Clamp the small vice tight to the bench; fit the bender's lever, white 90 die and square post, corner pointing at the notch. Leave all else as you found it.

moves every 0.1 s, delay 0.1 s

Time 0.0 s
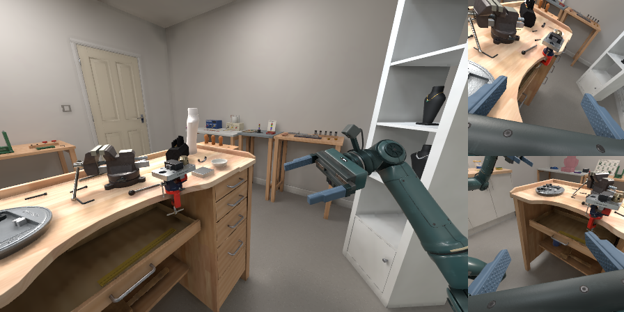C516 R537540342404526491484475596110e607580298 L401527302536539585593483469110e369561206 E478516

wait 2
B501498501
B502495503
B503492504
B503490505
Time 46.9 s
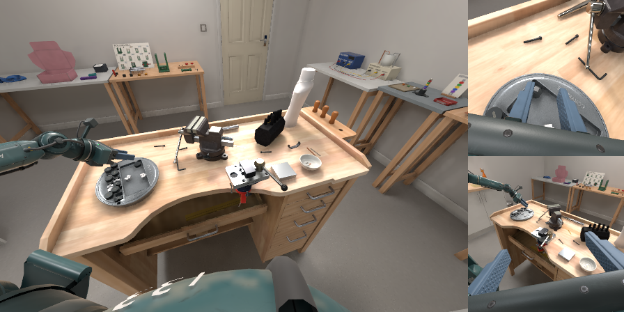C541 R600530300418526551545475586110e628570222 L402605371536570561586500449034e371540267 E514541

L501502501500503500488
L501505503499506500500
L500509507499510500500
L500511510500514501500
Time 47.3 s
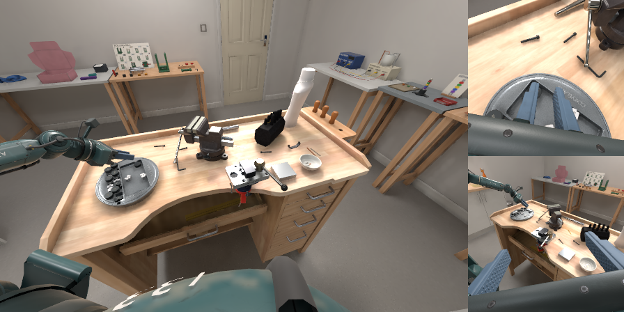C541 R600530300418526551545475586110e628570222 L403606372540571558583499444022e372540269 E514541

L500512510500515501500
L500512509500514500500
L500514507500511500500
L501515505501507500500
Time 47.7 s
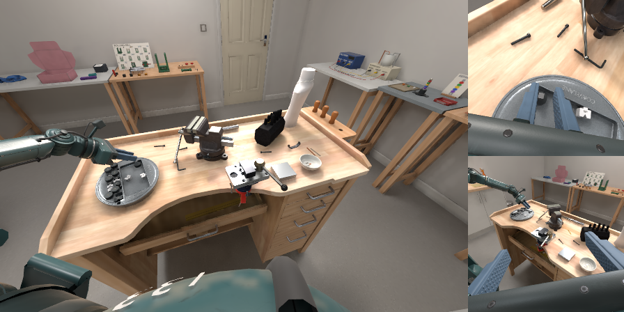C541 R600530300418526551545475586110e628570222 L402611375551571549570499429022e375540279 E514541

L501514502
L500511500500501500500
L500507500
L499504500
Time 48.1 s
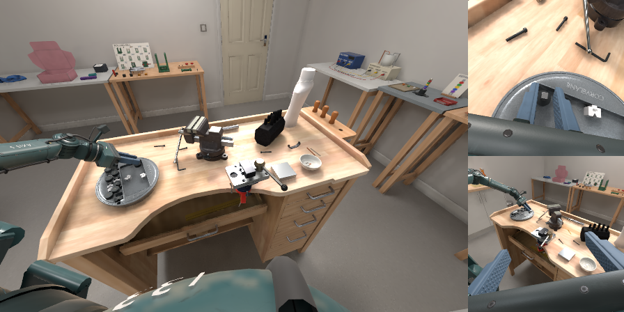C541 R600530300418526551545475586110e628570222 L403616376553571547567500425022e378542284 E514541

hold
hold
L500500500500500500478
hold
hold
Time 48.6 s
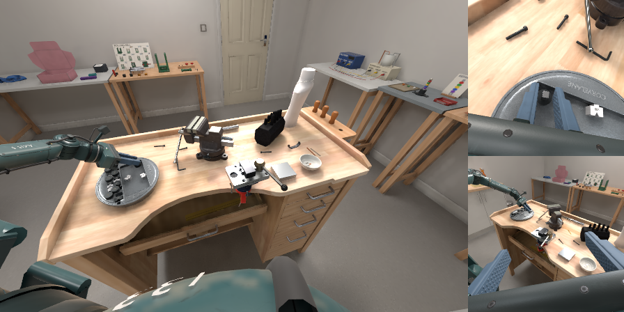C541 R600530300418526551545475586110e628570222 L403617376553571547567500425022e378542285 E514541

hold
hold
hold
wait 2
L500497500
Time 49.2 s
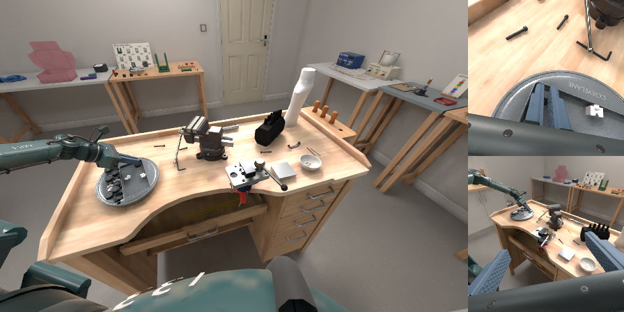C541 R600530300418526551545475586110e628570222 L403617376553571547567500425008e378542285 E514541

L501492500
L504485499
L509479497
L520476493500499501500
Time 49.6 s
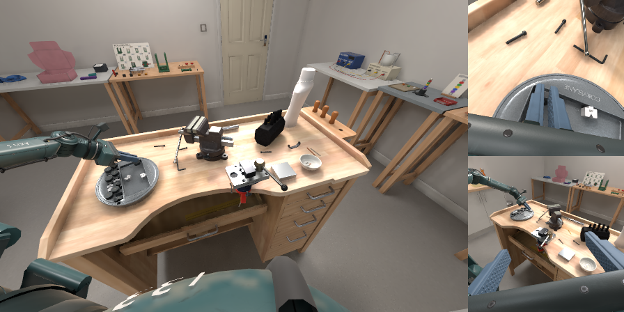C541 R600530300418526551545475586110e628570222 L404613376553571547567500426008e377541283 E514541

L529475490500497501500
L537477487499496500500
L542481486499495500500
L545484485499494501500
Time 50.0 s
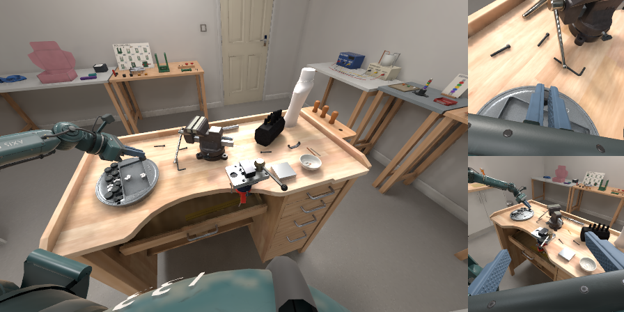C541 R600530300418526551545475586110e628570222 L416603372550572549570500429008e374539276 E514541

L546486485499494501500
L546486485498493501500
L546488485498493500500
L546489485498494500500
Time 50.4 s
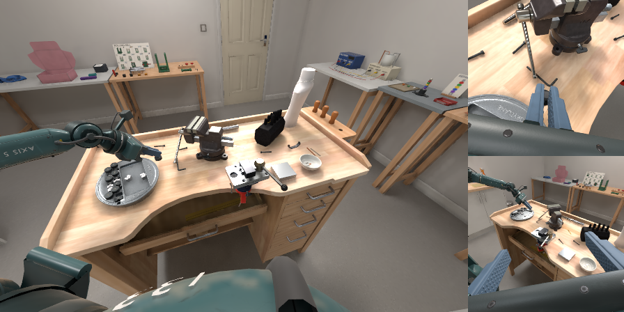C541 R600530300418526551545475586110e628570222 L435597366544573552576500435008e373539274 E514541

Re500501500 L546490484498494501500e507493518
L546490484498493501500
L546489485499493501500
L546491485498493500500
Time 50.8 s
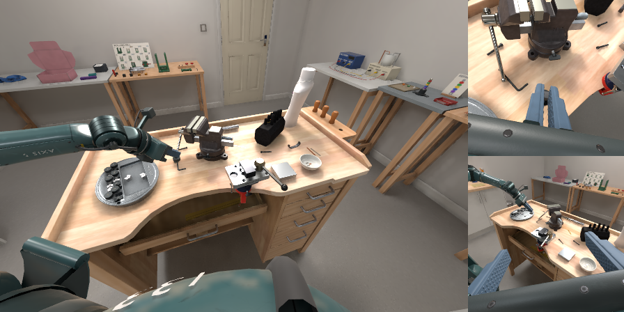C541 R600530300418526551545475586110e628570222 L455593359538575554582500442008e376536281 E514541

L546491485498493500500
L547492484498493500500
L546493484498494501500e533487540
L547494484499494501500e539485541
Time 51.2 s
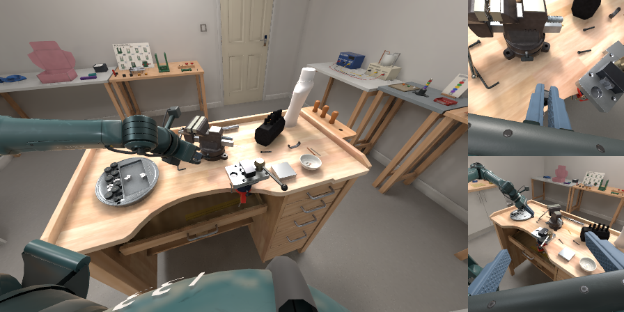C541 R600530300418526551545475586110e628570222 L474589353532577556587500451008e385533296 E514541

L546494485499494500500e545488539
L543497485499495500500e545491534
L537500487498496500500
L528501490
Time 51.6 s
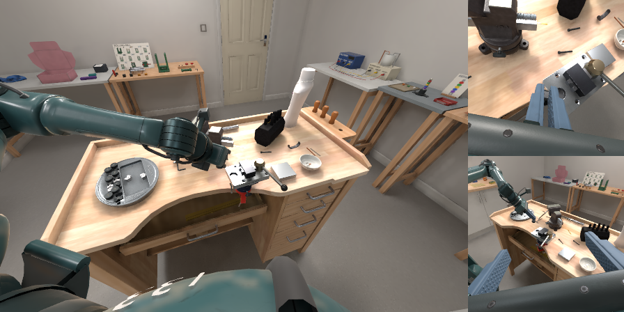C541 R600530300418526551545475586110e628570222 L492587347527578557590500457008e402528312 E514541

L518501493
L508501497
L502501499
L500500500
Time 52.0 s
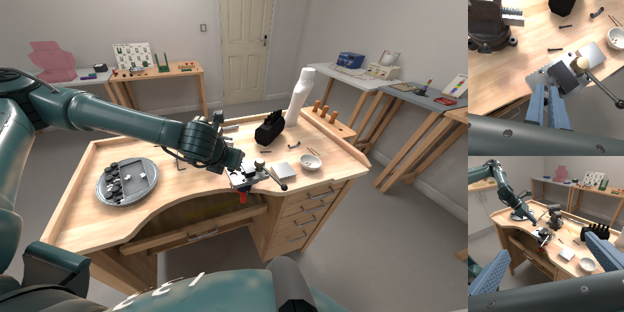C541 R600530300418526551545475586110e628570222 L499588344526578557591500458008e412527317 E514541

hold
L500501501
L501506503498499501500
L503512506496499502500
L504517508495499503500
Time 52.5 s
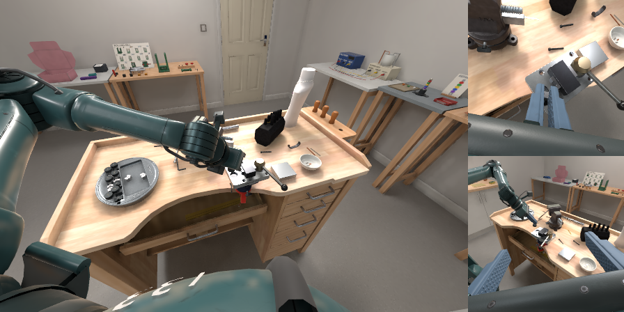C541 R600530300418526551545475586110e628570222 L499589345525579556591500459008e412528318 E514541

L504519509495500503500
L503516506
L502510503
L501505501
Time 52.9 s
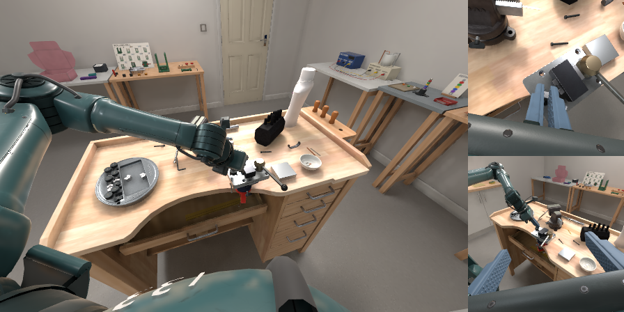C542 R600530300418526551545475586110e628570222 L501596348522583551591500459008e416530320 E514541

hold
hold
hold
L499501500e502497500
L499502500
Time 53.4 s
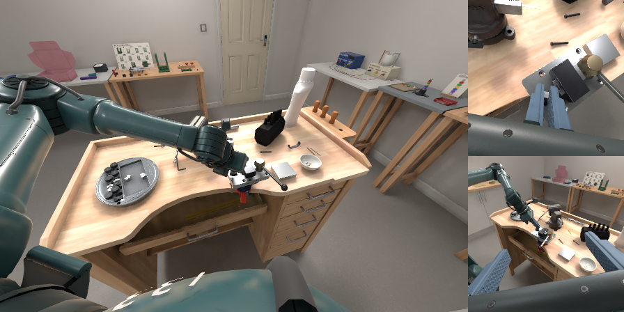C541 R600530300418526551545475586110e628570222 L501597348523583551591500459008e416531320 E514541

L500503500
L500504500
L500504500
L500503500500499500500
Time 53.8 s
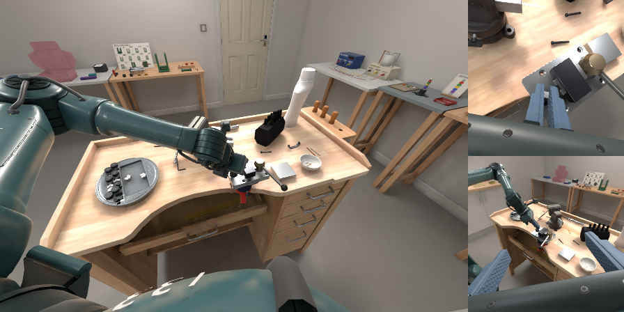C541 R600531300418526551545475586110e628570222 L501599348523583551591500459008e417531320 E514541

L500500500500500500500
hold
hold
hold
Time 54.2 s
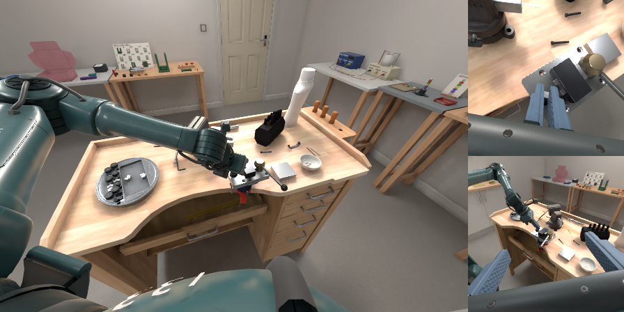C541 R600531300418526551545475586110e628570222 L501599348523583552591500459008e417531320 E514541

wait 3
L500500500499499500500
L500501500
L500502501
L501502502502500499500
L500502502505500498500
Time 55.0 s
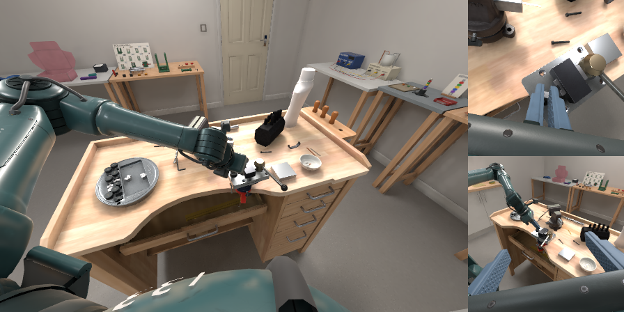C541 R600531300418526551545475586110e628570222 L501599349522583551592500460008e417531320 E514541

L500500500509500496500
L499500500511500495500
L499501500510500495500
L499502499507500497500
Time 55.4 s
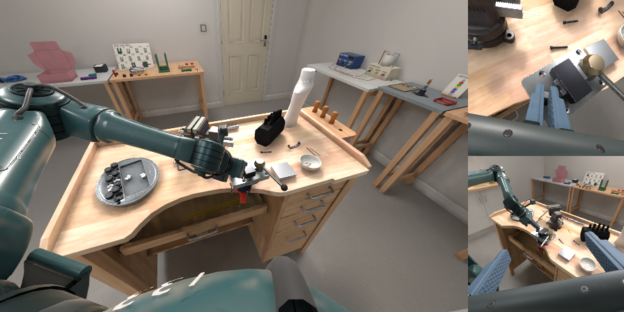C541 R600530300418526551545475586110e628570222 L501599349525577558592500460008e415534320 E514541

L500504500
L500505500
L500505500
hold
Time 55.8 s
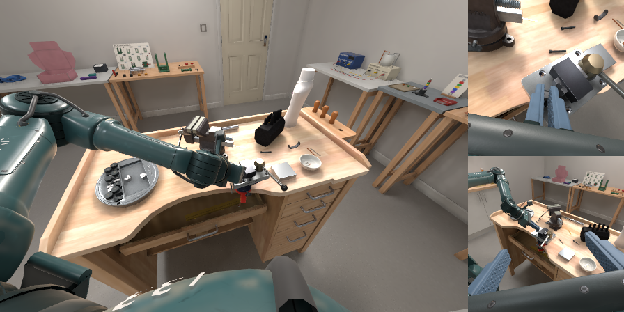C541 R600531300418526551545475586110e628570222 L501601348528571564592500460008e414537319 E514541

hold
L499503500499500500500
L499502500
L499501500499499500511
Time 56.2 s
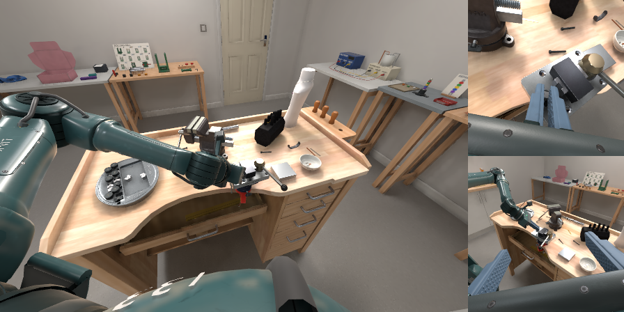C541 R600531300418526551545475586110e628570222 L501601348529571565592500460008e414538320 E514541

L500500500
hold
hold
hold
hold
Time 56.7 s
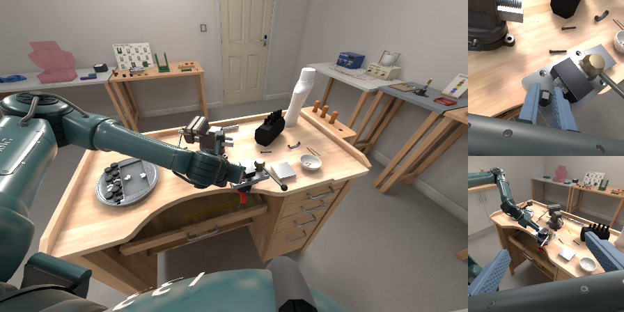C541 R600531300418526551545475586110e628570222 L501601348528571564592500461019e414537319 E514541

L500497500
L499493500
L495487500500501500500e492490496
L488484501500502500500e486485492
L478484503500505500500e471486483
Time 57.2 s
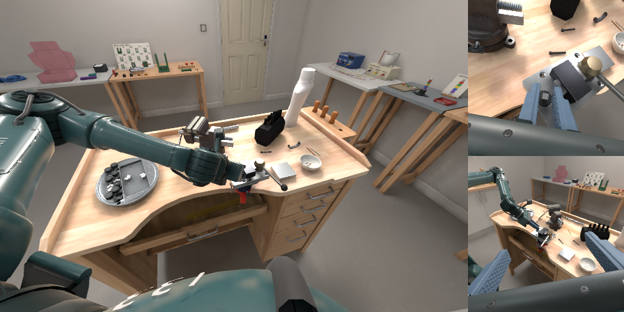C541 R600531300418526551545475586110e628570222 L500599348528571564592500460019e413536319 E514541

L467487504499509501519
L459493505498514501500
L455497505498517501500
L454501504499518501500
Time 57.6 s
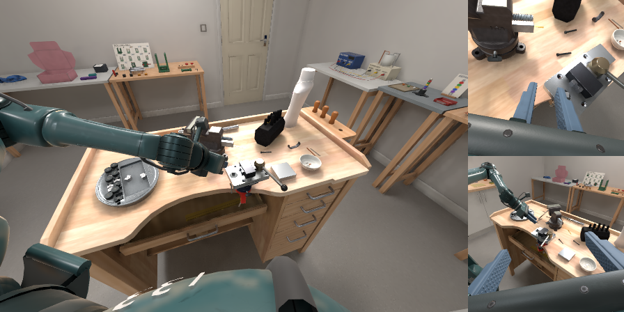C541 R600531300418526551545475586110e628570222 L488593350535573559586500449032e397532308 E514541

L456502504499519502500
L459503504499519502500
L461503505499518502500
L460504504499517502500
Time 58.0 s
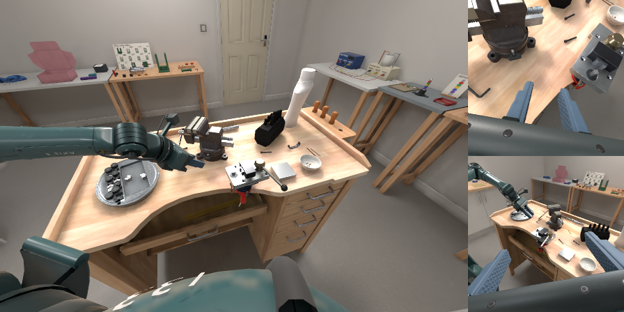C541 R600531300418526551545475586110e628570222 L469594351548575546570499429038e380534289 E514541

L459505504499518502500
L457506503499520503500
L454507504499521503500
L452507503500522503500
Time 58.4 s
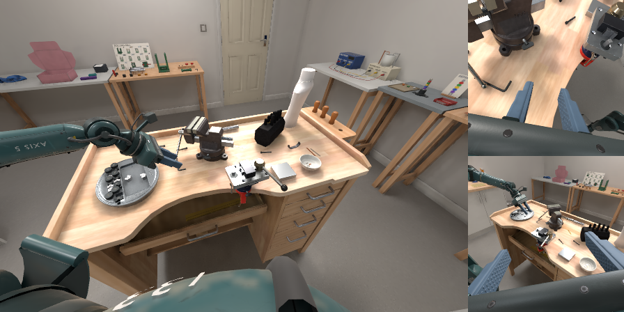C541 R600531300418526551545475586110e628570222 L452596353556577532550499413038e375537279 E514541

L452507503500522502500
L451508503500522502500
L451509504500522503500
L451510505500522503500
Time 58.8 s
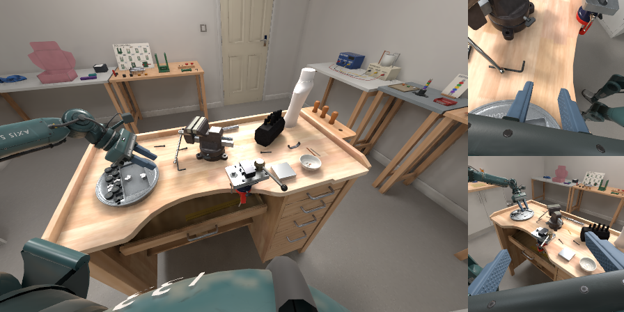C541 R600531300418526551545475586110e628570222 L431599354560579513522500402038e375538278 E514541

L450511505500522503500
L451513504501520503500
L453514504501516503500
L459515504500512502500e515501525
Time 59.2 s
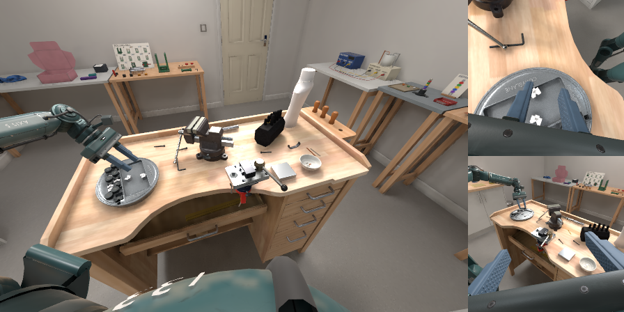C541 R600531300418526551545475586110e628570222 L411603356559581495491500400038e379537286 E514541

L471512503500508502500
L482508502
L491504501
L497501501
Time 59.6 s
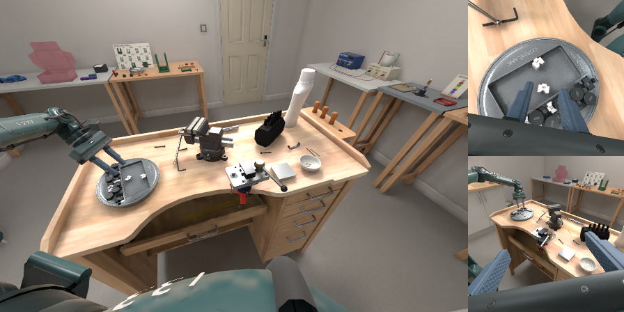C542 R600531300418526551545475586110e628571222 L398608357556582488479500402038e384539294 E514541

hold
hold
L502503500500500497486
L505505499499500494500
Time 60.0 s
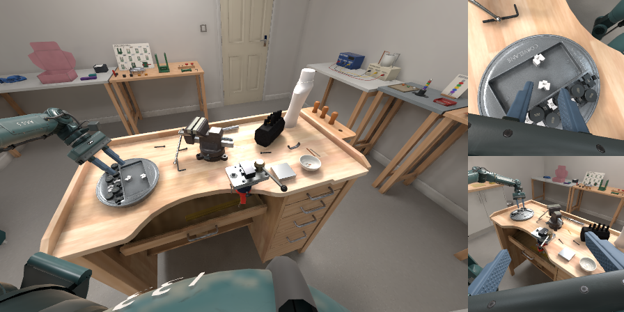C541 R600531300418526551545475586110e628571222 L397608357556582488479500402038e384539295 E514541

L508509499498499490500
L510512498498499488500
L508515498498499490500
L505515499498499493500
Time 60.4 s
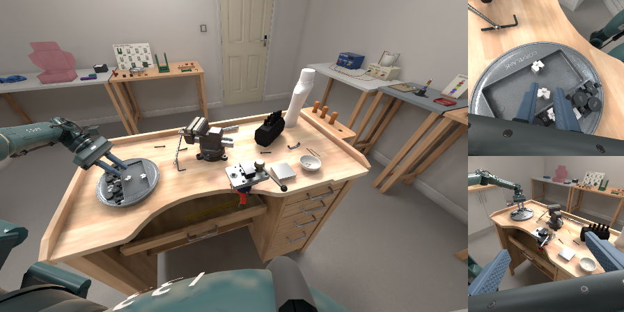C541 R600531300418526551545475586110e628571222 L401612356568572487480500402024e386543297 E514541

L503512500
L501509500
L500505500
hold
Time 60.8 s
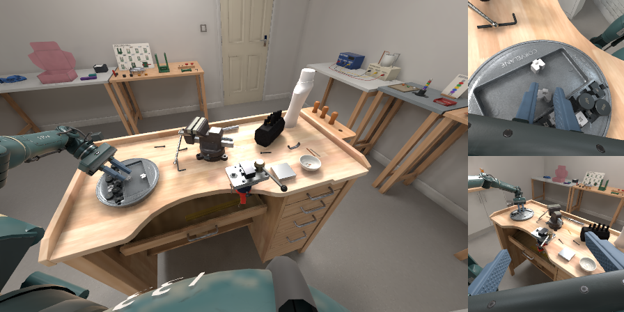C541 R600531300418526551545475586110e628571222 L402617356571569486481500402024e389548300 E514541

L500500500
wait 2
L500501500
L500502500
L500503500
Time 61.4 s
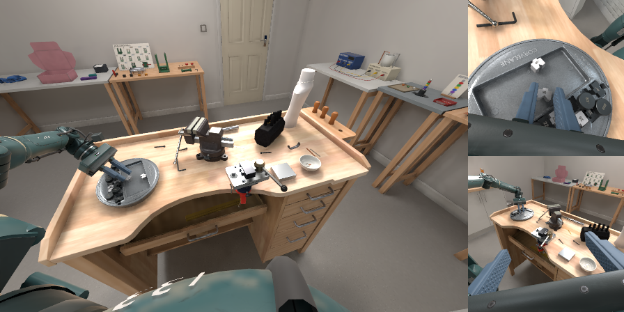C541 R600531300418526551545475586110e628571222 L402617356571569486481500402024e390549300 E514541

L500504500
L500504500
L500503500
L500502500
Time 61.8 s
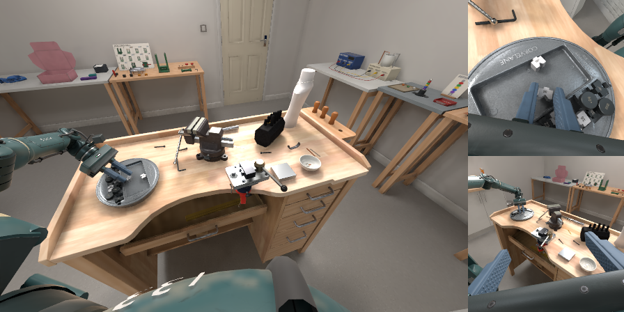C541 R600531300418526551545475586110e628571222 L402619356571569486481500402024e390550301 E514541

hold
hold
hold
L500500500501501500476
hold
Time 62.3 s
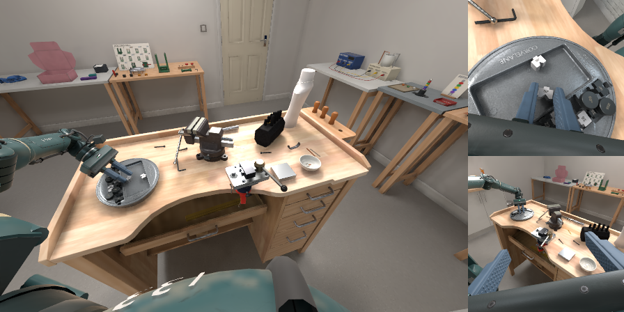C541 R600531300418526551545475586110e628571222 L402619356571569486481500402024e390550301 E514541

L500500500500500500500
hold
hold
hold
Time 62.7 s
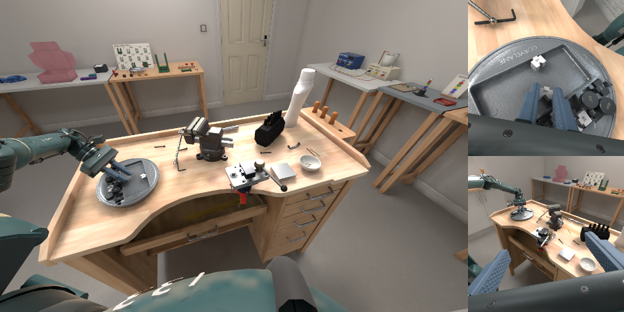C541 R600531300418526551545475586110e628571222 L402619356571569486480500402020e390550301 E514541

L500496500
L500491500
L503484499
L508478499500499500500
L519474498500498500500
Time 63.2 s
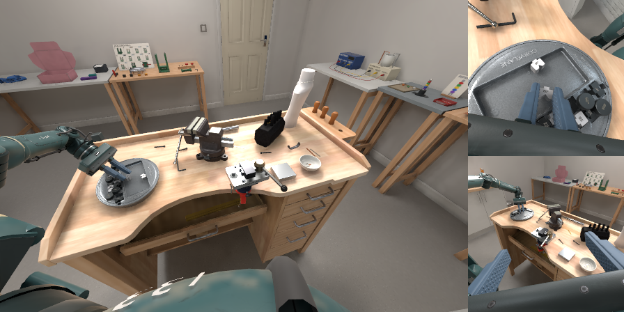C541 R600531300418526551545475586110e628571222 L402616356571570486480500402020e389547300 E514541

L530473497500496500500
L541475496500493500500
L549478495500491499500
L552482494500490499500
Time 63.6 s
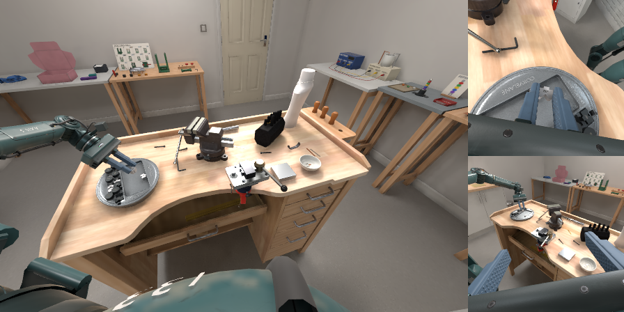C541 R600531300418526551545475586110e628571222 L414605355571570491486500401020e381540290 E514541

L553484495500490499500
L553486495499489499500
L555487495499489499500
L554488494500489500500
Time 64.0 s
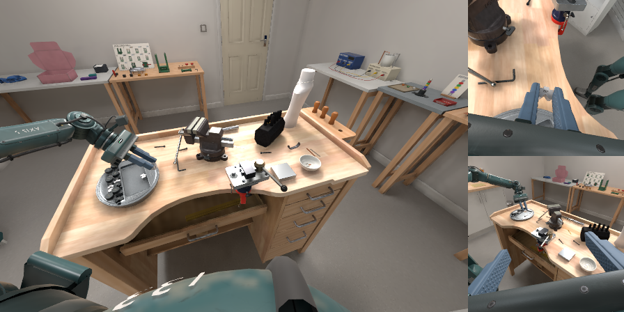C541 R600531300418526551545475586110e628571222 L435599353572570501501500400020e377539283 E514541

Re501500500 L553488494500489500500e502494504
L553488495500489499500e505493509
L553489495500489499500e509492515
L553491494499489500500
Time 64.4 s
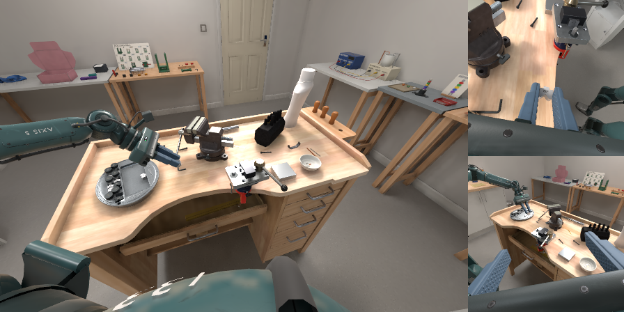C541 R600531300418526551545475586110e628570222 L458593351571569513517501401020e378536284 E514541

L553491494499489500500
L553492495499490500500
L553494495499490499500e526485532
L549497495500491499500e530485532
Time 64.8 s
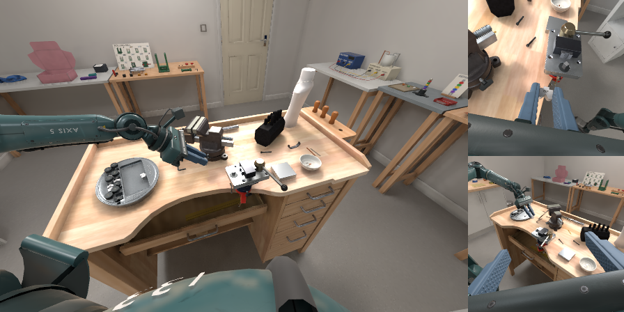C541 R600530300418526551545475586110e628570222 L478590349568570522530500405020e384531294 E514541

L545499494500492499500e531488530
L532500496
L520502498499497500500
L509502500
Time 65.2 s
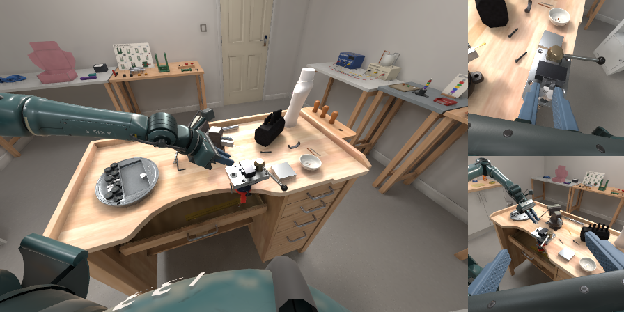C541 R600531300418526551545475586110e628570222 L499588347566569530541500409020e396526306 E514541

hold
L500500500
hold
hold
L502503501500501500500
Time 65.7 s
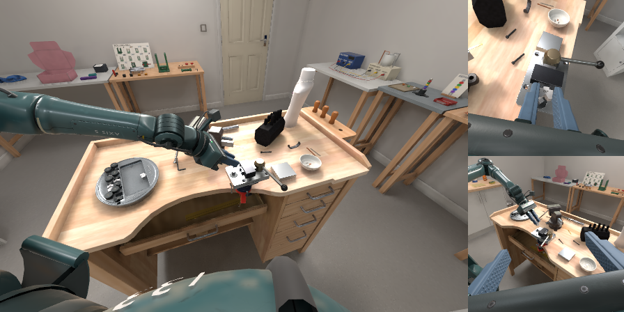C541 R600531300418526551545475586110e628570222 L501589347565570530542500409020e398526308 E514541

L504507502
L505511502501501500500
L505513502501501500500
L503511501
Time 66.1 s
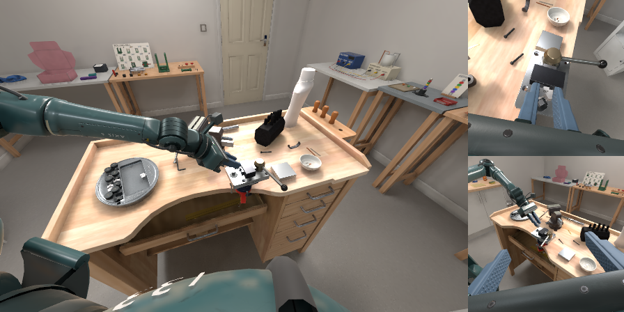C541 R600531300418526551545475586110e628570222 L503592347566569530541500409020e399527309 E514541

L501507501
hold
L500501500
hold
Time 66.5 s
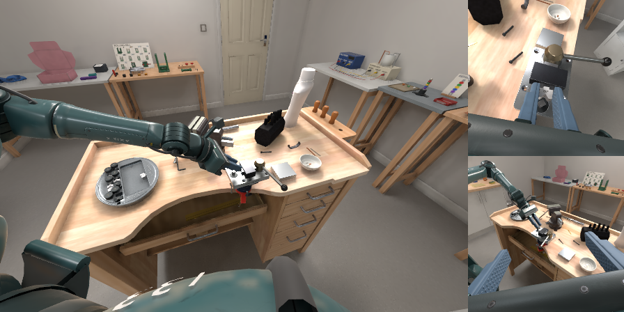C541 R600531300418526551545475586110e628570222 L503595348566569530541500409020e400529311 E514541

hold
L500501500
L500503500
L500504500
L500505500
L500505500
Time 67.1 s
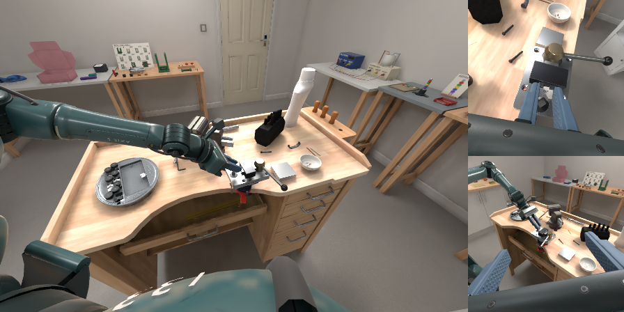C541 R600531300418526551545475586110e628570222 L503596348566569530541500409020e401530311 E514541

L500505500
L501505500
L501505500
L500505500
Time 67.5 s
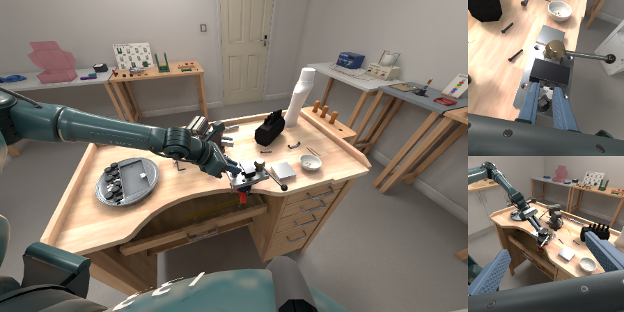C541 R600531300418526551545475586110e628570222 L503598348566569530541500409020e401531311 E514541

L500505500
L500505500500501500500
L500505500
L500505500
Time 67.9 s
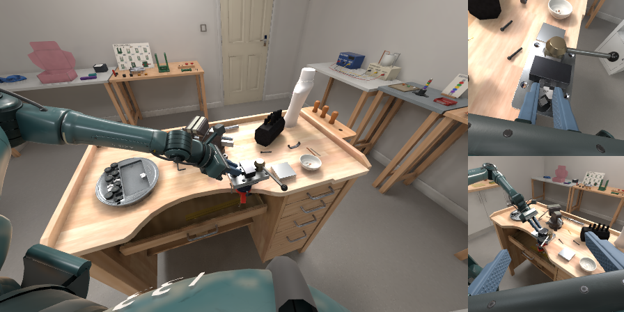C541 R600531300418526551545475586110e628570222 L504600348566569529540500408020e401532312 E514541

L500500500
hold
hold
hold
